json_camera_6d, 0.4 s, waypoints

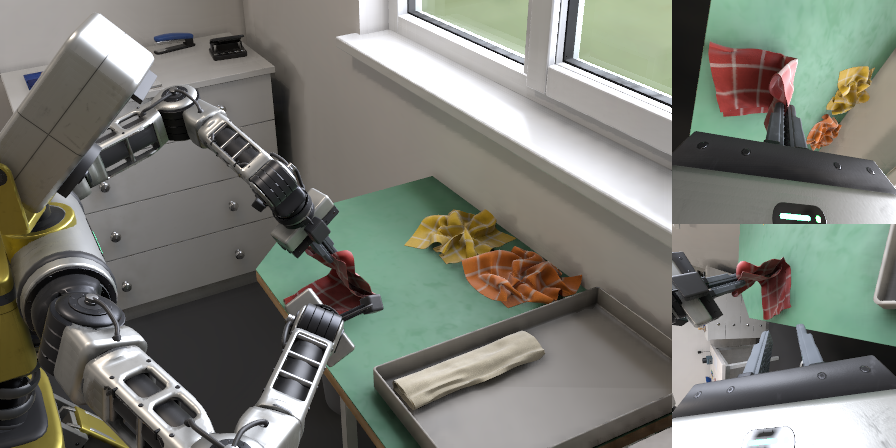R -21 159 1268, 2 8 100, 61 79 -7, 35. L -12 53 1438, 43 57 70, 65 -73 21, 4. Base. Camera 875, -5 -86 -50
{"right": {"position": [-0.021, 0.159, 1.268], "rotation": [0.794, -0.607, 0.029, 0.608, 0.791, -0.072], "gripper": 0.035}, "left": {"position": [-0.012, 0.053, 1.438], "rotation": [-0.629, -0.364, 0.687, 0.648, -0.733, 0.205], "gripper": 0.004}, "base": [0.000, 0.000, 0.000]}

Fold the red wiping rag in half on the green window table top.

{"right": {"position": [-0.022, 0.159, 1.268], "rotation": [0.794, -0.607, 0.029, 0.608, 0.791, -0.077], "gripper": 0.035}, "left": {"position": [-0.030, 0.083, 1.438], "rotation": [-0.628, -0.363, 0.688, 0.563, -0.822, 0.080], "gripper": 0.006}, "base": [0.000, 0.000, 0.000]}
